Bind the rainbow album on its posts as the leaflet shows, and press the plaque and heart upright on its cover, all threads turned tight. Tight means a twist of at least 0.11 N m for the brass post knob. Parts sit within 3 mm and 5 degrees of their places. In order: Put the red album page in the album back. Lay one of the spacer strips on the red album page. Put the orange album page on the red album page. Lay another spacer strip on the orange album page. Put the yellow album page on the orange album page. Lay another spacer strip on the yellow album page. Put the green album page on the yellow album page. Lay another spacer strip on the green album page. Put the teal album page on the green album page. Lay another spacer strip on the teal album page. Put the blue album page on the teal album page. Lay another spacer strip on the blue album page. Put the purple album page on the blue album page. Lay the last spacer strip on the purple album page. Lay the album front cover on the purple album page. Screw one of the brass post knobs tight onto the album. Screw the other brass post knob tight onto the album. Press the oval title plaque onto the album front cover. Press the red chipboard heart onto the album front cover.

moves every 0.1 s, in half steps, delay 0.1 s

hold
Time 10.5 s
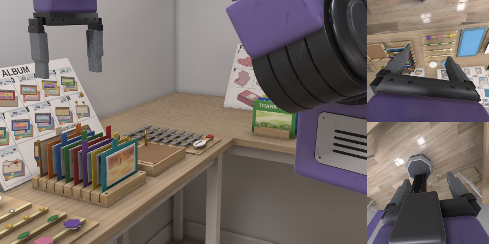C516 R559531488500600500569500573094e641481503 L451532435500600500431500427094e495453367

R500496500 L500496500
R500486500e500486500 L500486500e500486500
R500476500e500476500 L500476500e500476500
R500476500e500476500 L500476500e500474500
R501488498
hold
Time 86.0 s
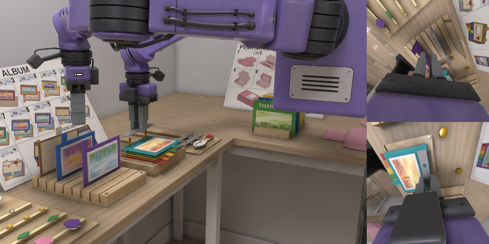C516 R469588539500600500411500546017e536506583 L439568484499600501461499592015e479504409

R499504496 L456498516498404499500e494488545
L467500516499414502500e495492538
L479500511499436502500e497496525
L487498506499460502500
L493500502500480500500
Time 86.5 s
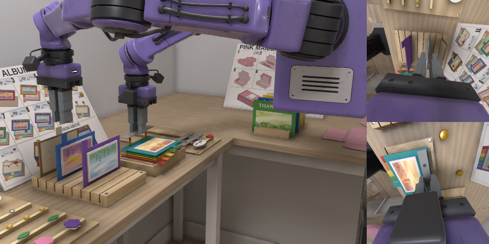C516 R469589538500600500411500546017e535507582 L431568487500600500414500550015e477502418

hold
hold
hold
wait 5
L502512501
R500502500 L502526501
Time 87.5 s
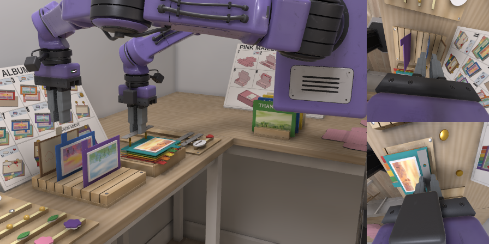C516 R469589538500600500411500546017e535507582 L430568487500600500411500546015e477501419

R500506500 L502544501
R500510500 L500554500
R500514500 L500548500
R501516503 L501534498
R502520501 L500516500
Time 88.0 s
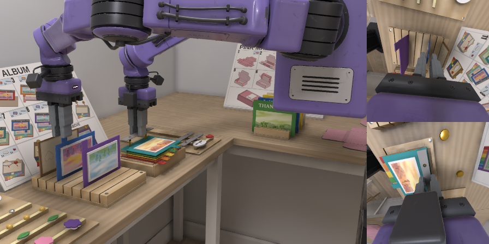C516 R469591538500600500411500546017e535507582 L430577487501600500411501546015e477505420

R502522501 L500506500502500501485
R501524498
R500524500500500500510
R500516500500500500504
L503496499
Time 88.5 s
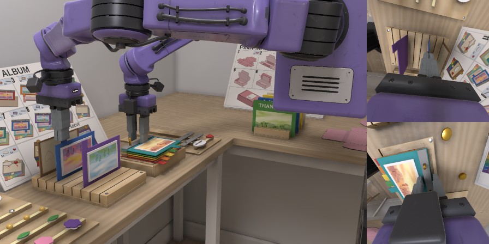C516 R469596538500600500411500546027e534510581 L430578487500600500411500546001e477506419

L503476499
L500448500498500499500e501484496
L500410500
R499502502 L500384500
R499492502 L500366500
